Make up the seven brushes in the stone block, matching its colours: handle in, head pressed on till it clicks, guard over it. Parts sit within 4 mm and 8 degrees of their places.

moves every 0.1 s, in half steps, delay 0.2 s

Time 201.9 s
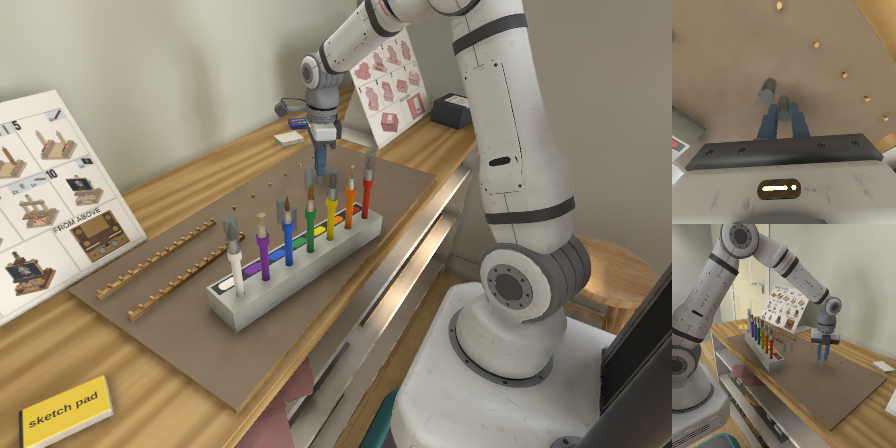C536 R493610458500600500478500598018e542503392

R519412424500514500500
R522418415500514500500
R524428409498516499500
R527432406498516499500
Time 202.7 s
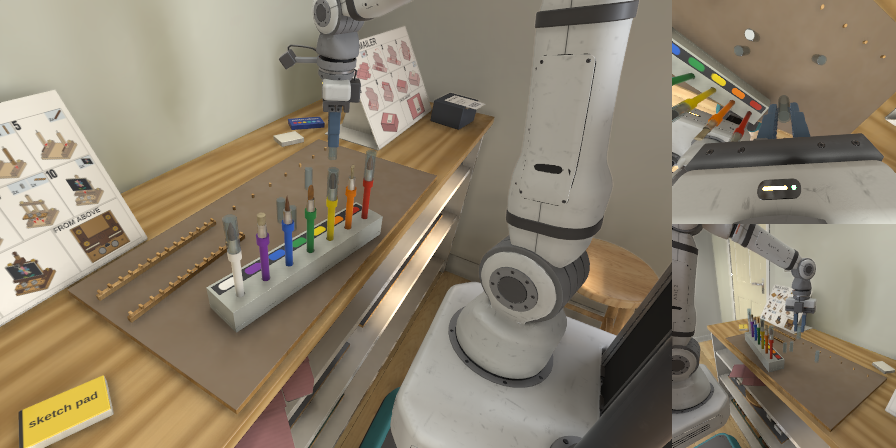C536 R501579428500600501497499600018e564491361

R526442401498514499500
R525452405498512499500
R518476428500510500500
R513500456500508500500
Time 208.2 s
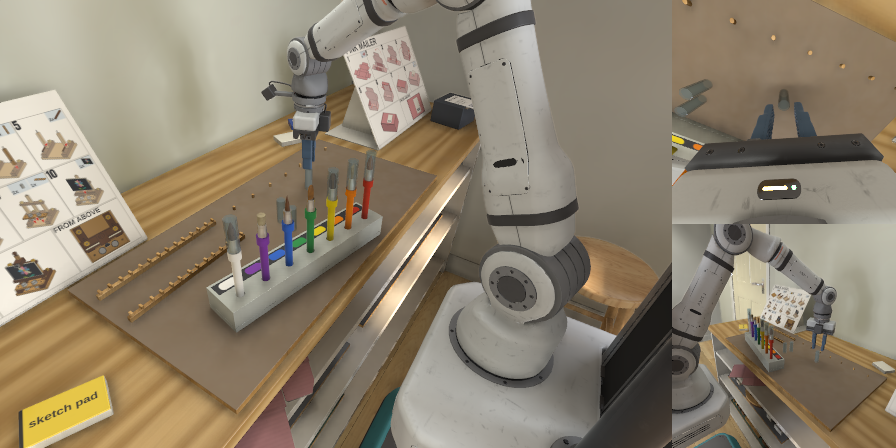C536 R487608452500600500512500599029e539504391

R500516500500500500487
R500506500
hold
hold
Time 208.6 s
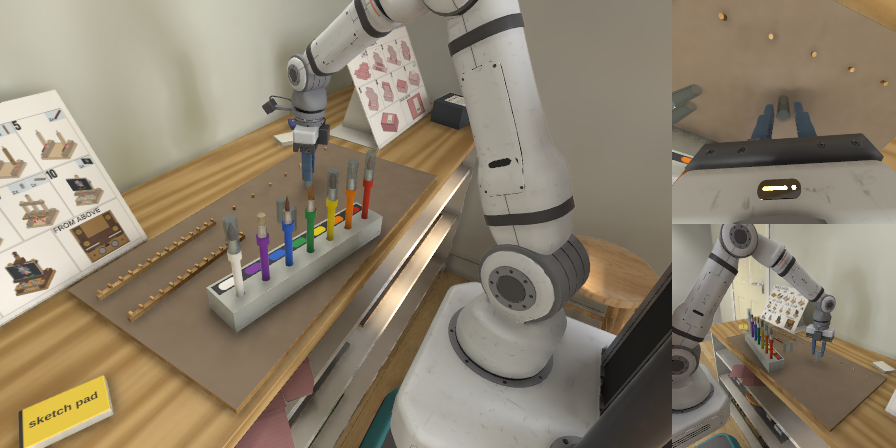C536 R487613452500600500512500599029e538505392

hold
hold
R500500500500500500497
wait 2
R502474494
R502448484
R504426457
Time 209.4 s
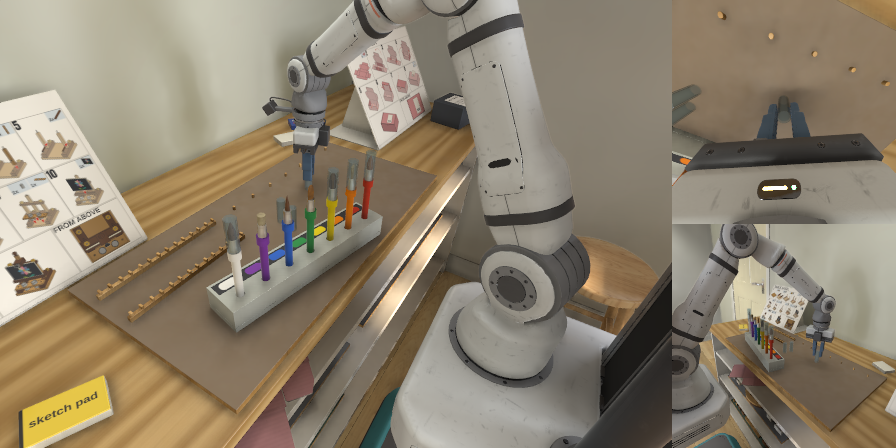C536 R487614452500600500512500599018e539505392

R504426433
R506428414
R507432408
R508436405
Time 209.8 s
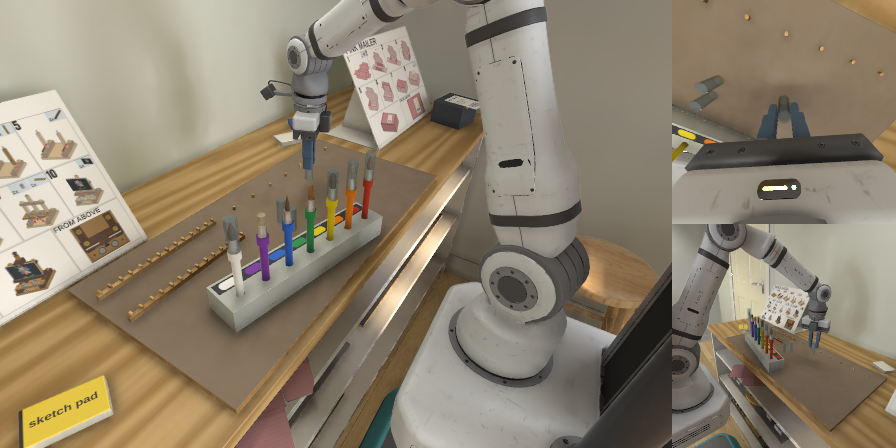C536 R487600443500600500512500599018e546498380

R507440402
R507440402
R507440402
R509440403
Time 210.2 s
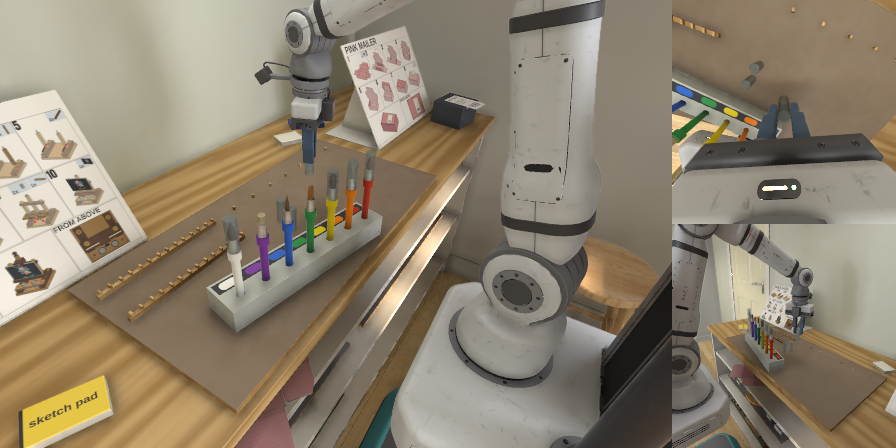C536 R489587424500600501512499599018e556493366

R507442402
R507442402
R507444402
R507448402
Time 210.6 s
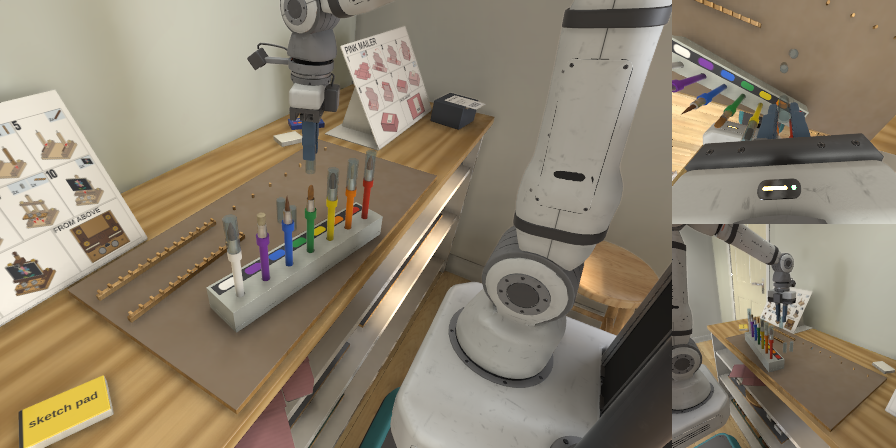C536 R490575404500600501512499599018e568491355

R508458407
R505480431
R502502457
R499510481
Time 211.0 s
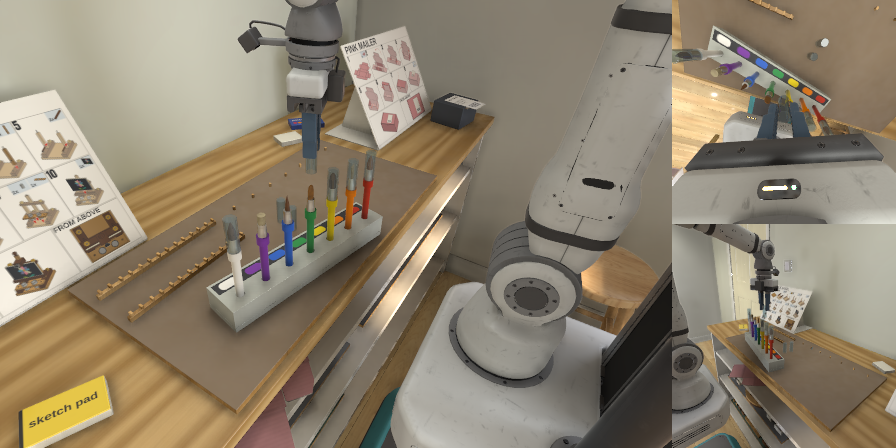C536 R492566385500600501512499599018e578491351

hold
hold
hold
hold
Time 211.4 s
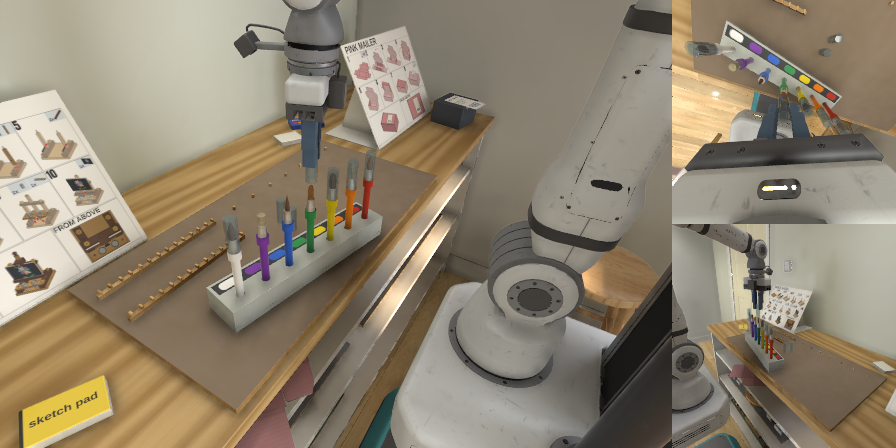C536 R492567381500600500512500599018e578491351

R500508500
R498518499
R498528499
R498532499
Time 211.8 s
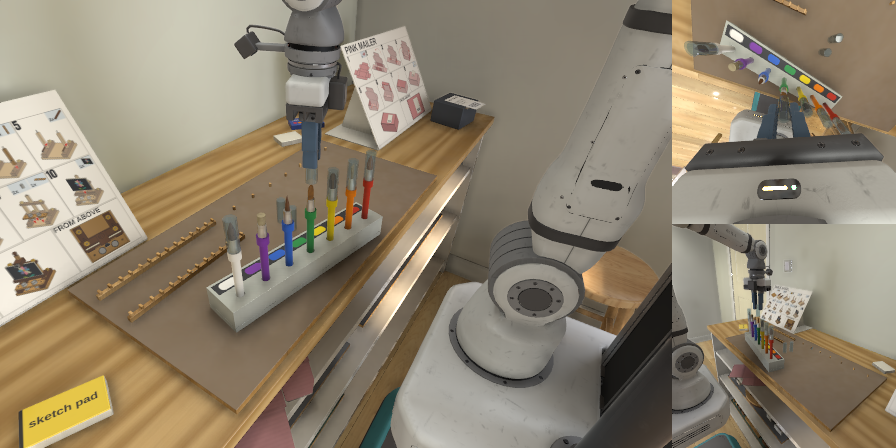C536 R492569381500600500512500599018e578491351

R502534501
R500534500
R500534500
R500534500
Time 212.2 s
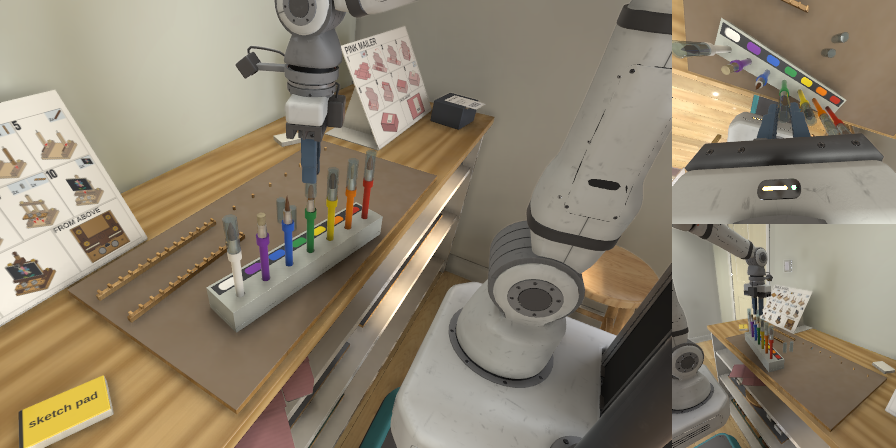C536 R492575382500600500512500599018e576490351

R500528500
R502520501
R500510500
hold
